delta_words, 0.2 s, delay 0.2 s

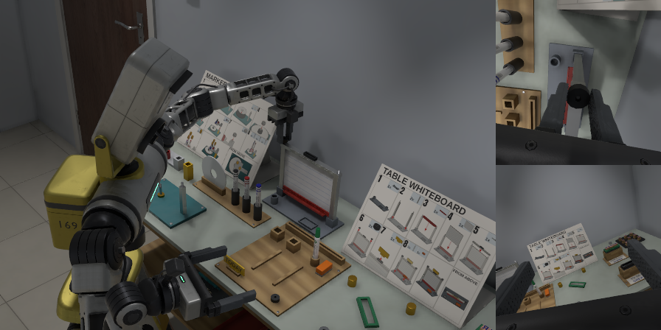R -8 830 890, 88 7 47, 46 10 -88, 110. L 142 1085 1808, 1 100 0, 80 -1 60, 25. Base. Camera 1310, 1 55 83, 100 -2 0

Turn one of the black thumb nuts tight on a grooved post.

R right 0 L right 0 cw 50 close 5 B500500500
